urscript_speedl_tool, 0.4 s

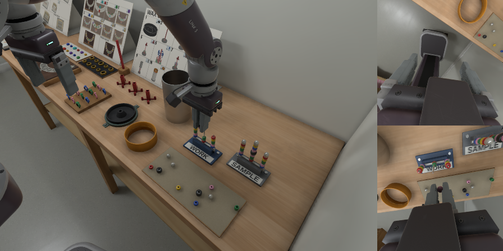R 31 446 457, 0 100 -1, 75 0 -66, 13. L -321 299 449, 0 100 0, 93 0 -37, 94. Base. Camera 592, -1 70 71, 100 1 0

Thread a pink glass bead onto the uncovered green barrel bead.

speedl(in_tool([0.068, -0.018, -0.009, -0.01, 0.00, 0.00]), a=5) # right
rq_move(229) # right
speedl(in_tool([0.000, 0.001, 0.000, 0.00, 0.00, 0.00]), a=5) # left
rq_move(0) # left
set_base([0.000, 0.000, 0.000])
